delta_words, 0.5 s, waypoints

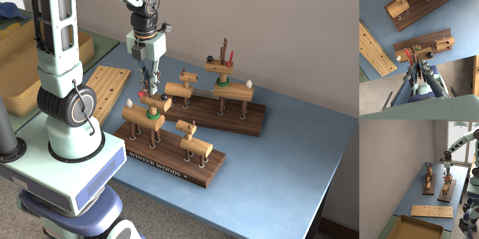R -108 920 1142, 0 100 -2, 87 -1 -49, 12. Base. Camera 1208, -1 68 73, 100 2 0

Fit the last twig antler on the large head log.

R up 39 open 10 B500500500
